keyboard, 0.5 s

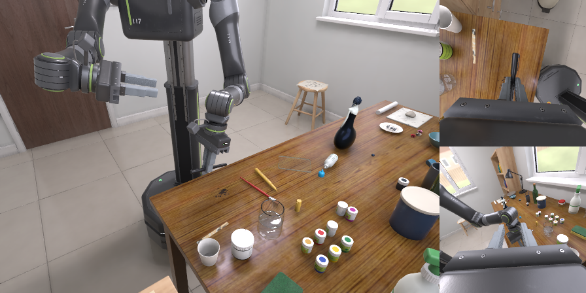R -167 229 623, 92 26 28, 23 21 -95, 36. L -38 508 670, -18 97 -15, -62 1 78, 9. Camera 626, 0 54 84, 100 0 0

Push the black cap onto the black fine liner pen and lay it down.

L> d4 f82 w1 i8 q1 l9 x9
